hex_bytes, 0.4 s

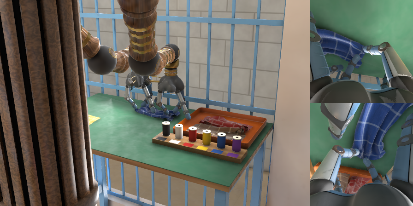R 64 601 1595, 0 100 0, 86 0 50, 24, tips 0 -22 176, 140 0 163, 0 21 175, -144 0 160. L -92 600 1687, -1 100 0, -86 -1 -50, 23, tips 0 22 177, 144 0 159, 0 -20 175, -144 0 159. Base. Camera 618, -1 33 94, 100 2 0

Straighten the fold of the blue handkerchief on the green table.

807807885800800800E578007EE8147F58008118008178107F78007F47F67FD884800800800D58800800800800800800800800800800800800800800800
